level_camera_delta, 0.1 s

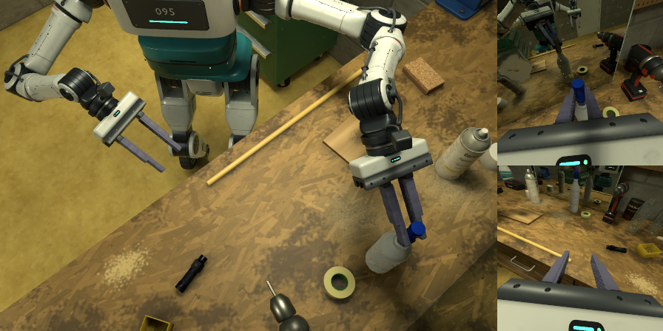R -244 795 411, 71 53 -46, -54 0 -84, 54. L 255 688 182, 31 58 -76, -93 1 -37, 21. Camera 934, -6 90 43, 100 6 0

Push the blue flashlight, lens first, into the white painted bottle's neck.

R500500500 L500500500500500500535
